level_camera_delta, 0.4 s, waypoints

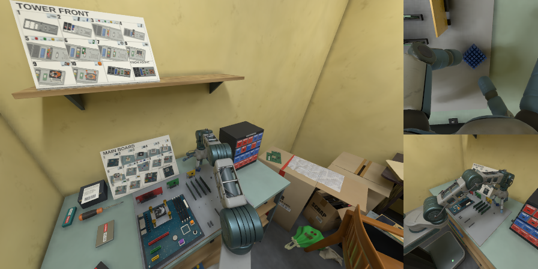R -16 680 761, -7 100 2, 28 0 96, 40, tips 0 -29 157, 124 0 138, 0 29 157, -124 0 138. Base. Camera 740, 0 48 88, 100 0 0

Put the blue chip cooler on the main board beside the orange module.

R501529500500501500499t500500500i500500500m500500500r500500500 B500500500
